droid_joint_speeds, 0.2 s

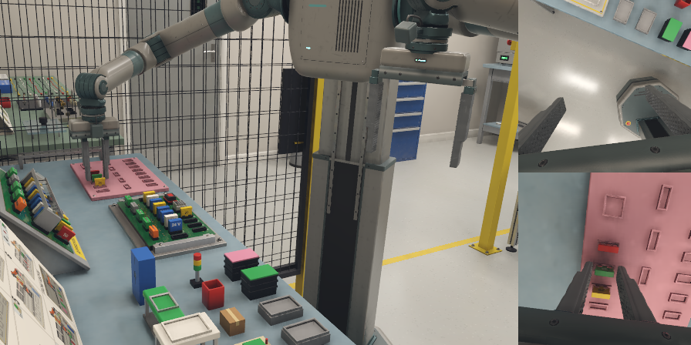R joints -6 68 -11 100 64 -78 134, 411 -584 37, 0 0 -100, -86 50 0, 39. L joints 77 58 -71 114 -93 100 -125, 542 333 299, 0 0 -100, 0 -100 0, 128. Torso joints 884. Base. Camera 1381 531 514, -82 -48 -30, -52 86 4

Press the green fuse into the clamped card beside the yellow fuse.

[-0.02, 0.00, 0.01, 0.01, -0.01, 0.02, 0.01, 0.70, 0.00, 0.00, 0.00, 0.00, 0.00, 0.00, 0.00, 0.00, 0.000, 0.000, 0.000, 0.00]
